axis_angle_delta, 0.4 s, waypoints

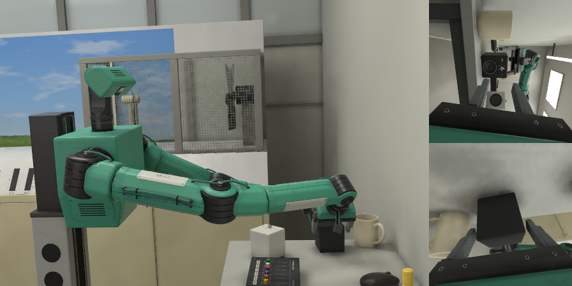R 795 -31 74, -6 64 -76, -100 -10 0, 98. L 778 164 67, 9 -100 0, -16 -2 99, 45. Camera 598 -1602 586, -10 98 -14, 99 10 -5

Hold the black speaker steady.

right position: -0.2 1.6 -2.9; rotation: -0.29 -0.94 0.16 0.7
left position: 0.5 -4.8 -0.1
